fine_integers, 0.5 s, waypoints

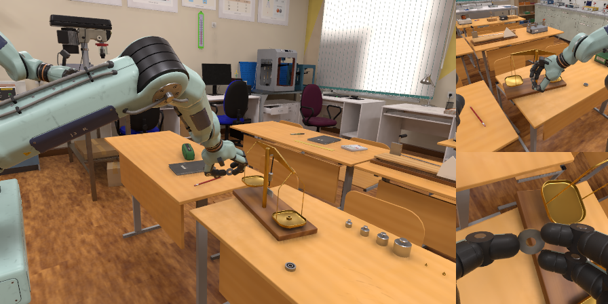R 820 22 153, 60 34 -72, 76 -52 38, 18, tips 0 -23 159, 15 17 161, -15 17 161. L 468 261 444, 81 -54 -22, -54 -84 6, 152, tips 0 92 177, 15 -91 178, -15 -91 178. Camera 211 -836 538, 55 79 -28, 82 -57 3
81960,2157,15341,24584,15217,11595,1819,0,-2350,15905,1517,1734,16061,-1517,1703,16072,46826,26051,44372,21121,-5602,16574,15230,0,9205,17655,1517,-9064,17799,-1517,-9064,17799

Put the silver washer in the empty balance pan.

89677,2965,12826,24659,15155,11514,306,0,-2008,15669,1517,1384,15917,-1517,1352,15926,46829,26060,44378,21122,-5599,16574,15230,0,9206,17655,1517,-9065,17799,-1517,-9065,17799
